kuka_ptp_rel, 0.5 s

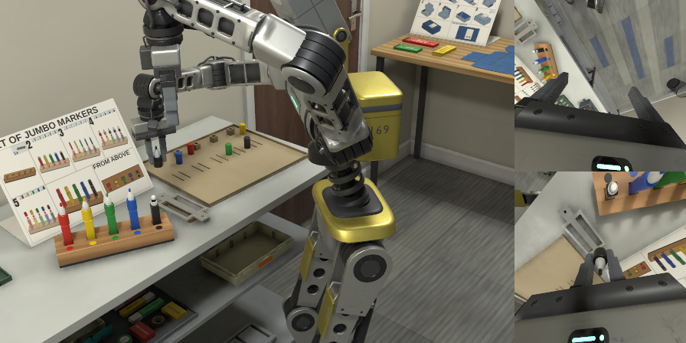R joints 72 45 -67 100 -101 102 -55, 458 -211 184, 0 0 -100, 96 28 0, 24. L joints -23 142 51 81 136 -108 33, 390 259 517, 0 0 -100, 0 100 0, 110. Torso joints 466. Base. Camera 361 1324 935, -10 -88 -47, -99 14 -4

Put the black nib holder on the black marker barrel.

R: PTP_REL {A1 2.10, A2 -15.51, A3 -4.67, A4 -8.60, A5 -2.37, A6 -1.59, A7 -17.09}
R: GRIP(0.0)
L: PTP_REL {A1 0.03, A2 0.09, A3 0.04, A4 0.02, A5 0.06, A6 0.00, A7 0.09}
